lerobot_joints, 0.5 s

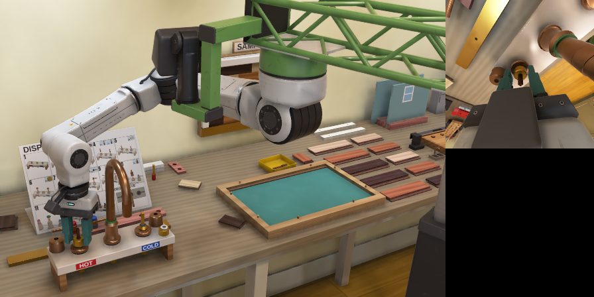R joints 6 89 -107 92 -92 73 -37, 695 313 901, 0 0 -100, -83 -55 0, 36. Torso joints 441. Base. Camera -320 948 1670, 60 -68 -41, -74 -67 3
{"j1.pos": 6.1, "j2.pos": 88.5, "j3.pos": -106.8, "j4.pos": 92.1, "j5.pos": -92.1, "j6.pos": 73.1, "j7.pos": -37.1, "grip.pos": 38, "t1.pos": 440.5, "forward.pos": 0.0, "left.pos": 0.0, "turn_left.pos": 0.0}

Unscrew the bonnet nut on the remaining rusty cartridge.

{"j1.pos": 6.3, "j2.pos": 88.1, "j3.pos": -106.3, "j4.pos": 92.1, "j5.pos": -92.7, "j6.pos": 73.7, "j7.pos": 25.9, "grip.pos": 38, "t1.pos": 440.5, "forward.pos": 0.0, "left.pos": 0.0, "turn_left.pos": 0.0}
